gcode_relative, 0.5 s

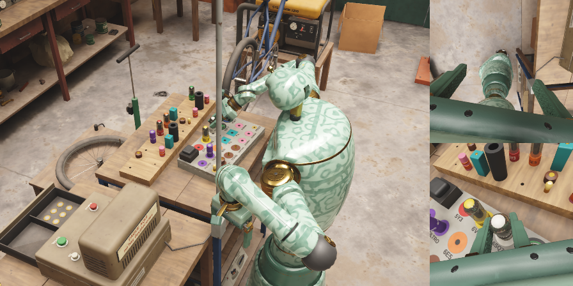R 464 -306 110, 66 38 -65, 50 -87 1, 28. L 151 453 333, 0 -1 -100, 90 -43 1, 110. Base. Camera -83 1302 1390, 24 -73 -64, -95 -31 0

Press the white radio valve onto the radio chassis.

T1 G91 G1 X-1.6 Y0.9 Z5.9 A0.0 B0.0 C0.0 S1.4
T2 G91 G1 X0.4 Y-0.2 Z0.0
